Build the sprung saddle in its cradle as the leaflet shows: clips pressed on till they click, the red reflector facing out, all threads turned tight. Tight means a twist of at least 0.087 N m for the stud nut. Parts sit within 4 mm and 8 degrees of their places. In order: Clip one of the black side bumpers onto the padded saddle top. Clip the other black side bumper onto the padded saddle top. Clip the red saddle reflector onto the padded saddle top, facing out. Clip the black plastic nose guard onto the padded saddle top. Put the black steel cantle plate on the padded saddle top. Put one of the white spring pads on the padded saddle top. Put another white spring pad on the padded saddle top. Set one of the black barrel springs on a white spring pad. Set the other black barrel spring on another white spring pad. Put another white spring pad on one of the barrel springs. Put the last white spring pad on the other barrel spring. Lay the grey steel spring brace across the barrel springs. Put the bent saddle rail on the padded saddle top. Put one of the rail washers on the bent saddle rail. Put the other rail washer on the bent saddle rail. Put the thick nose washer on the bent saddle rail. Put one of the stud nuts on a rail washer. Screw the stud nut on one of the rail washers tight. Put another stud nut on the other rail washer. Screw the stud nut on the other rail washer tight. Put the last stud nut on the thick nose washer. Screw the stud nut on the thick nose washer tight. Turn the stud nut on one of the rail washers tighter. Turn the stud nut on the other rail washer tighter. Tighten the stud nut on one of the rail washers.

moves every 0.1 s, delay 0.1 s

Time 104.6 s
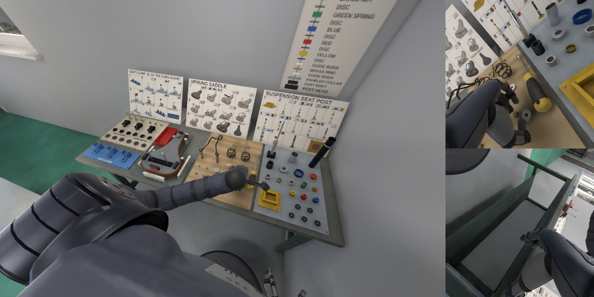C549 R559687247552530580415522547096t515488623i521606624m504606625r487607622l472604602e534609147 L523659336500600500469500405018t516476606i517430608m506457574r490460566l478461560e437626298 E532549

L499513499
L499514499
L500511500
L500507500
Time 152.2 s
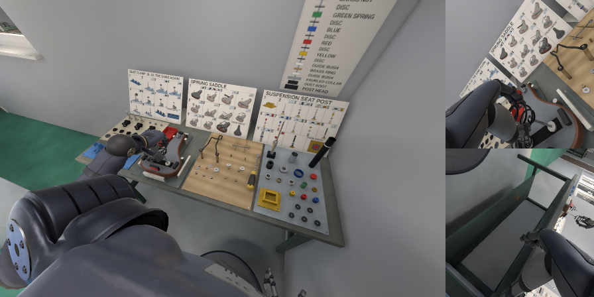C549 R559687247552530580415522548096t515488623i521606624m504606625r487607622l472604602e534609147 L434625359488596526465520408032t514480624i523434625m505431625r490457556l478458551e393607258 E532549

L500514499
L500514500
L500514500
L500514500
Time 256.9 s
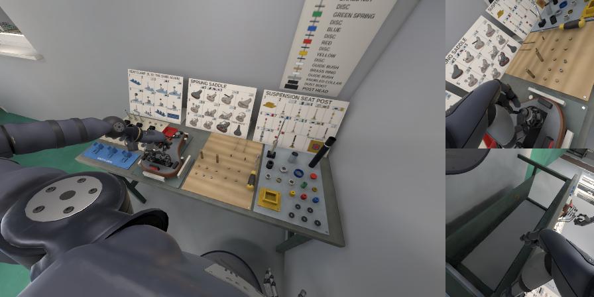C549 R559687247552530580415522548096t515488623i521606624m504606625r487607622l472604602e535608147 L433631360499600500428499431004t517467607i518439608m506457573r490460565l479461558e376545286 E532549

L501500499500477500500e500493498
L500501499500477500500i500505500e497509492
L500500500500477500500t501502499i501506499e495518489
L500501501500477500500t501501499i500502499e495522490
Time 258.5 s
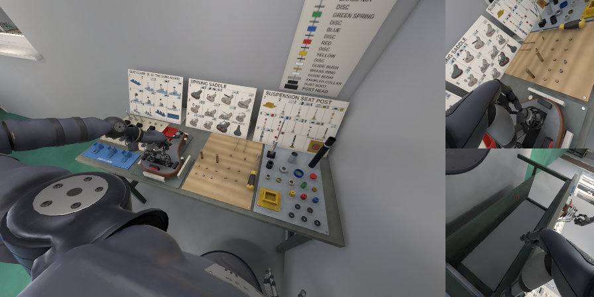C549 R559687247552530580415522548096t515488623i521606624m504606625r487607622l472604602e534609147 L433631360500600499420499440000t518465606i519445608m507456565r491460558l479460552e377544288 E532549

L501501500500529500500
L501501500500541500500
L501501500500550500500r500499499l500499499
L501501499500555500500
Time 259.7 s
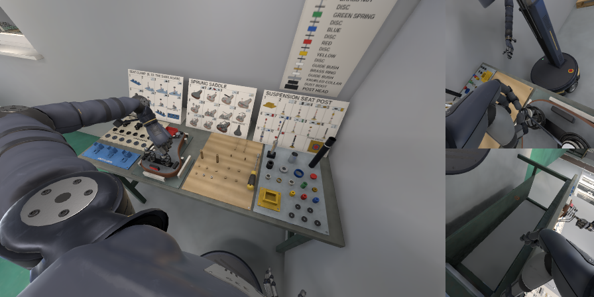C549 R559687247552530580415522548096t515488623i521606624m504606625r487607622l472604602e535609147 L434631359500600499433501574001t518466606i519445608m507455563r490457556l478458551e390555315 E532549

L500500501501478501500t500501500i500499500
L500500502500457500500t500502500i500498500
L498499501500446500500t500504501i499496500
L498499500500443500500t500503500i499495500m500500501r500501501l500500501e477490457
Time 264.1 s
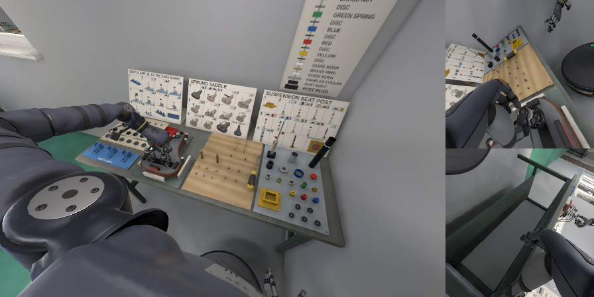C549 R559687247552530580415522548096t515488623i521606624m504606625r487607622l472604602e535609147 L433632360499600500400499498004t517467607i518440608m506456567r490458559l478460554e380550298 E532549

L499499500501450499500m500500506r500500504l500500503
L499499500501465500500m500500502r500500504l500500503
L500500500501475500500m500500502r500500502l500500502
L500501501501479500500m500500502r500500502
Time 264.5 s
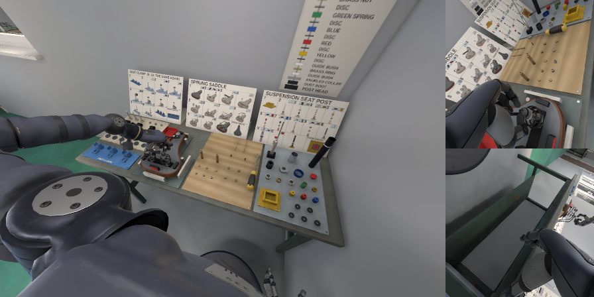C549 R559687247552530580415522548096t515488623i521606624m504606625r487607622l472604602e534609147 L433632360499600499417499444004t517467606i518439608m506457572r490459563l478460557e377543290 E532549

L499500500500479500500
L500500499500479500500t500496500i500504500m500500502r500501502l501501502
L501500499500480500500t500495500i500505500e503489502
L501500499500482499500i500505500e498502495
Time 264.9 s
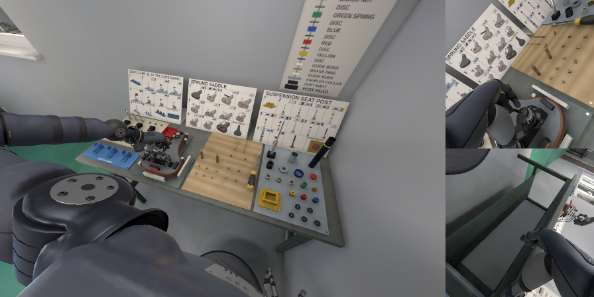C549 R559687247552530580415522548096t515488623i521606624m504606625r487607622l472604602e534609147 L433632360499600499438499422001t517465607i518442608m506457574r490460566l479461560e379537290 E532549

L499500500500482499500t501502500i501505500
L499500501500481500500t501502499i500501499e493518488
L499501501500481501500t501499498i501503498m500500499r500500499l500500499
L499501500501483501500t501496497i501504497m500500497r500500497l500500497
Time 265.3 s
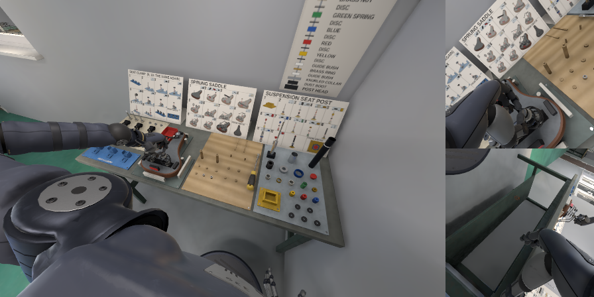C549 R559687247552530580415522548096t515488623i521606624m504606625r487607622l472604602e534609147 L432632360500600499461499408000t518466606i519444607m506457574r490460566l479461560e376543286 E532549

L500500500501489500500i501504498
L500500500500497500500t501495498i501505498m500500497r500500497l501500497
L501500500499507500500t501494498m500500497r500500497l501499497
L501500500499515500500t501493497i501506497m500500497
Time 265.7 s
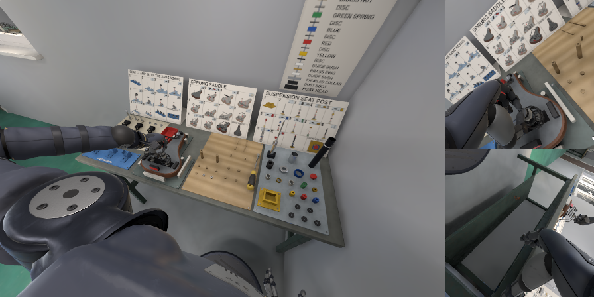C549 R559687247552530580415522547096t515488623i521606624m504606625r487607622l472604602e535609147 L432632360500600500466500406000t518465606i519445607m506457570r490460562l479461556e376544286 E532549

L501500500500519500500t501492497i501507497m500500497r500500497l500500498
L501501499500519500500t501492496i501508496m500500497r500500497l500500498
L501501500500519500500e504489508
L501501500500519500500m500500497r500499498l500499498
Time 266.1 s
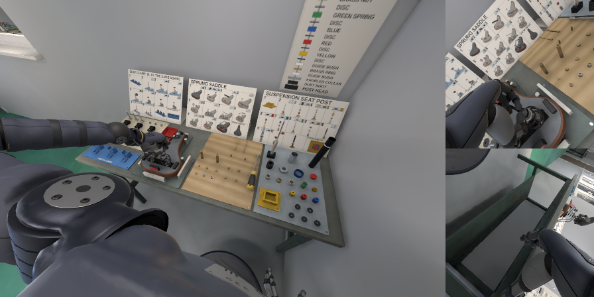C549 R559687247552530580415522548096t515488623i521606624m504606625r487607622l472604602e534609147 L433632360500600499441499419000t517465606i520445608m506457566r490460559l479460553e378538289 E532549

L500501500500519500500
L500501500500519500500
L500501500500520500500m500499498r499499499l500499499
L501501500500520500500
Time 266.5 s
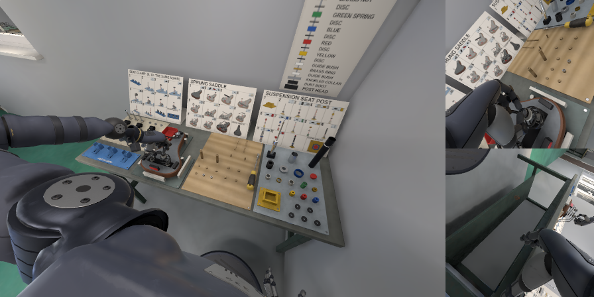C549 R559687247552530580415522548096t515488623i521606624m504606625r487607622l472604602e534609147 L433632360500600500421499439000t517465606i520445608m506456564r490459558l479459552e378542290 E532549

L501501500500520500500
L501501500500525500500m500499499r500499499l500499499
L501501499500538500500
L501501499500549500500
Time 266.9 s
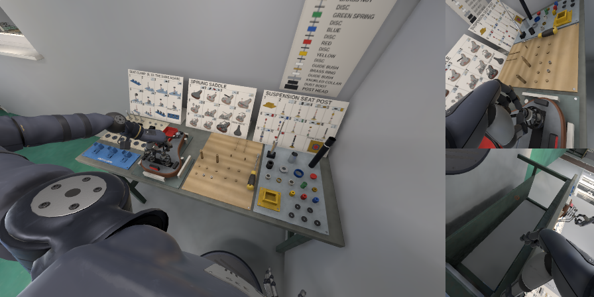C549 R559687247552530580415522547096t515488623i521606624m504606625r487607622l472604602e534609147 L433632360500600500403500475000t517465606i520445608m506455562r490458556l478458551e379548294 E532549

L501501499500555500500
L501501498500557500500
L501501498500556500500
L500501498499550501500
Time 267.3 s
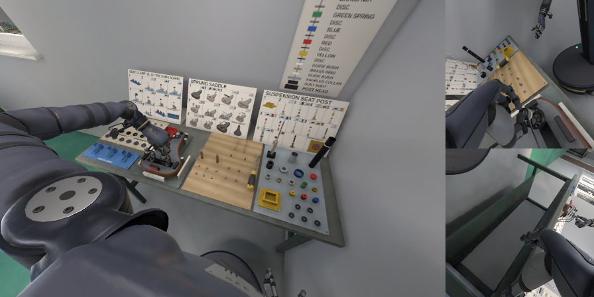C549 R559687247552530580415522547096t515488623i521606624m504606625r487607622l472604602e535609147 L434632359501600500411500545000t517465606i520445608m506455562r490458556l478458551e384552306 E532549

L500501499499530501500
L500501500500511501500
hold
Lt502491496r500499499
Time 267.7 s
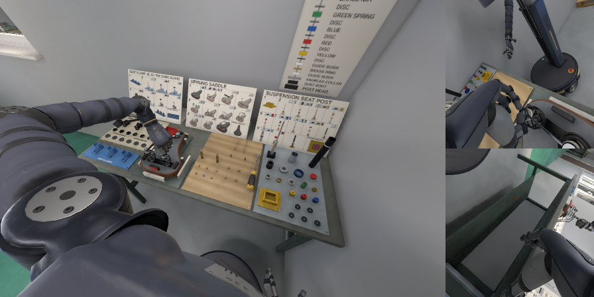C549 R559687247552530580415522548096t515488623i521606624m504606625r487607622l472604602e534609147 L434632359500600500433500574000t517466606i520445608m506455562r490458556l478458551e390556315 E532549

Lt501494497i500505497r500499500
Lt501498499i500502499r499500500
L499501500500495500500t500501500i500499500r500501500
L499500500500476500500t500503500i500498500
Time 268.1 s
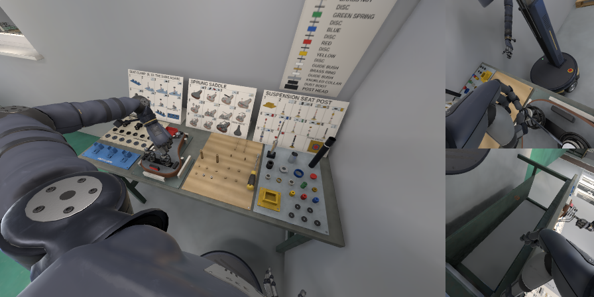C549 R559687247552530580415522548096t515488623i521606624m504606625r487607622l472604602e534609147 L434632359500600500431500573001t517466606i519445608m506455562r490458556l478458551e389555314 E532549

L499500501500455500500t500504501i500496500
L499498501500445500500t500503500i500497500
L498498501501442500500t500499500i499496500m500501505r500500503l500501501
L499498501501442500500m500501506r500501503l501502505e482484460
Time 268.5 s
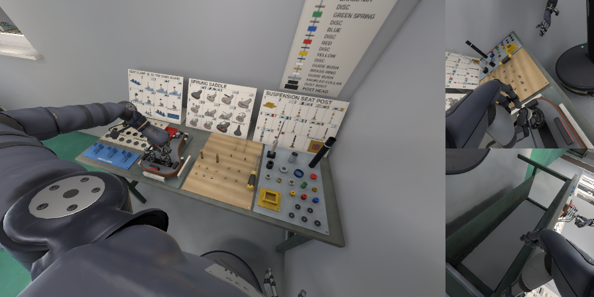C549 R559687247552530580415522548096t515488623i521606624m504606625r487607622l472604602e535609147 L434632360499600500400499508006t517469607i519441608m506455563r490458556l478458551e382550301 E532549

L499499500501445500500m500500507r500501507l500502504
L500499500501458499500m500500506l501502506
L499499500501472499500m500500505
L499500501501478500500m500500502r500500502l501501504
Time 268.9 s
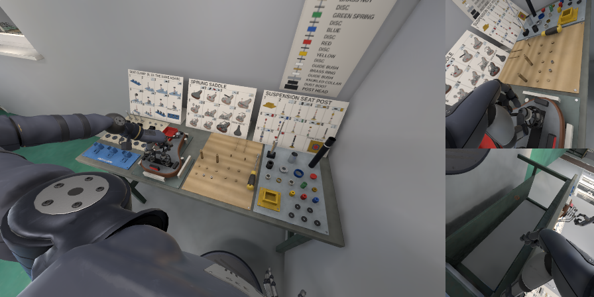C549 R559687247552530580415522548096t515488623i521606624m504606625r487607622l472604602e535609147 L433632360500600499413499451004t517467607i518439608m506456571r490459563l478461556e378545292 E532549

L500501500500479500500m500500502r500500502
L500500500500480500500r500500502
L500500500500481500500t500495500i500505500m500501502r500500502e504485503
L500500499500482500500e501492499
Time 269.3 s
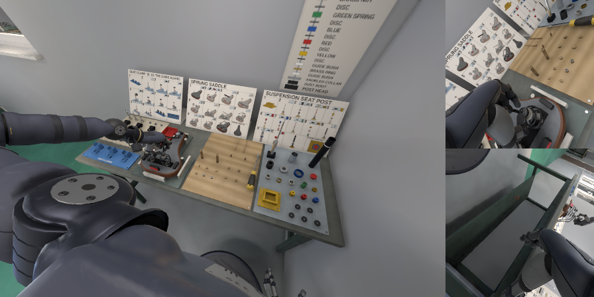C549 R559687247552530580415522548096t515488623i521606624m504606625r487607622l472604602e534609147 L432632360499600499434499425003t517466607i518440608m506456574r490459565l479461559e379536291 E532549

L500500499500483500500i500505500m500500501
L500500500500483500500t501502500i501505500e495511492
L500500500500483500500t501500498i500503498
L500501500500483500500t501498497i501504497m500500497r500500498l500499498
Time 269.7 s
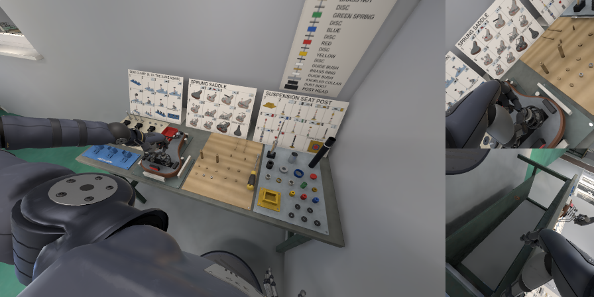C549 R559687247552530580415522548096t515488623i521606624m504606625r487607622l472604602e534609147 L433632360500600499454499411000t517466607i519444609m506456574r490459566l479461559e378539288 E532549

L499501500500483500500r500500497
L499500500501488500500t501495498i501505498m500500497l500500497e497511495
Lm500500497r500500497l500500498
L500500500500505500500t501494498i501506498m500500497r500500497l501500498
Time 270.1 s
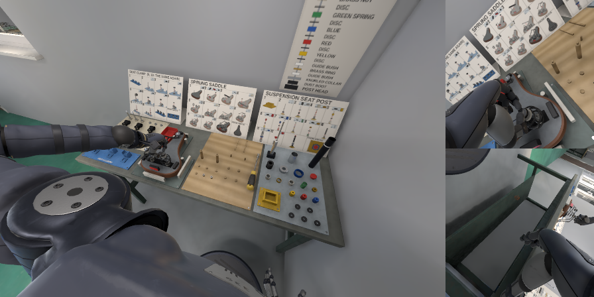C549 R559687247552530580415522548096t515488623i521606624m504606625r487607622l472604602e534609147 L432632360500600500470500405000t517465606i519445608m506456571r490459563l479461557e376544286 E532549

L500501500499513500500t501493497i501506497m500500497l501499498
L500501500499517500500t501492497i501507497m500500497r500500497l501499498e503490505
L500501500500518500500
L500501500500518500500t501491496i502508496m500500497r500499497l500500498
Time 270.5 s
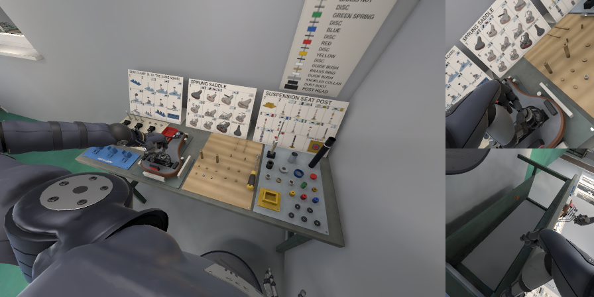C549 R559687247552530580415522548096t515488623i521606624m504606625r487607622l472604602e534609147 L433632360500600499450499414000t518465607i519445608m507456567r490459560l479460554e378539288 E532549

L500501500500518500500
L500501500500518500500i501508495m500500497r499499498l500499498
L500501500500518500500
L500501500500518500500
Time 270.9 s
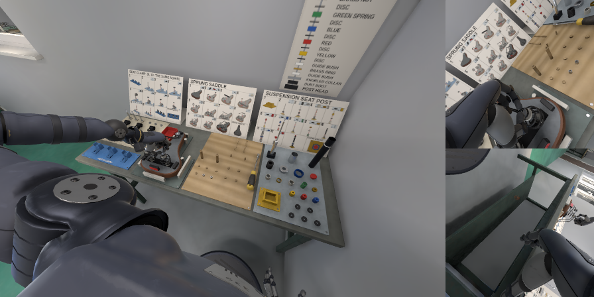C549 R559687247552530580415522548096t515488623i521606624m504606625r487607622l472604602e534609147 L433632360499600499429499430000t517465607i518444608m507456564r490458557l479459552e378538291 E532549

L500501500500519500500m500499499r500499499l500499499
L501501500500519500500
L501501500500519500500
L501501500500526500500
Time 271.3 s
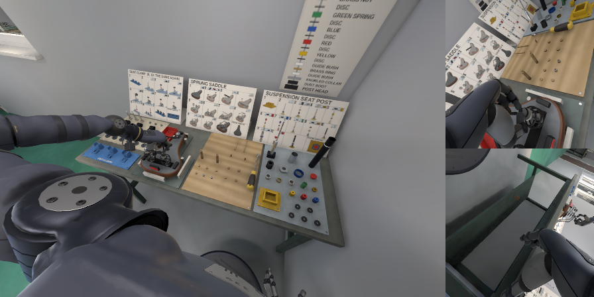C549 R559687247552530580415522547096t515488623i521606624m504606625r487607622l472604602e535609147 L433632360499600500414499448000t518465607i519444608m507455563r490458556l478458551e378542291 E532549

L501501500500539500500
L501501500500550499500
L502501499499555499500
L502501499499557500500
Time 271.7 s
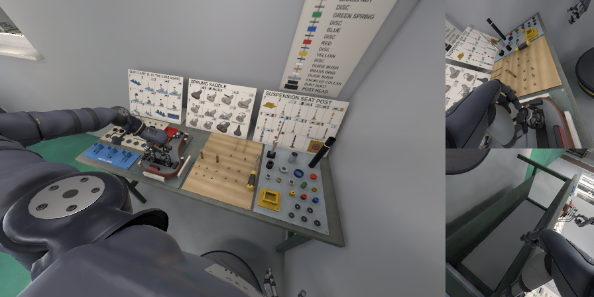C549 R559687247552530580415522547096t515488623i521606624m504606625r487607622l472604602e535609147 L433632360500600500400500507000t518465607i519444608m507455563r490458556l478458551e380549298 E532549

L501501498500556500500
L501501498500549500500t500495497i501506497
L501501499500529501500t500499499i500501499
L500501499500503501500t500501500i500499500
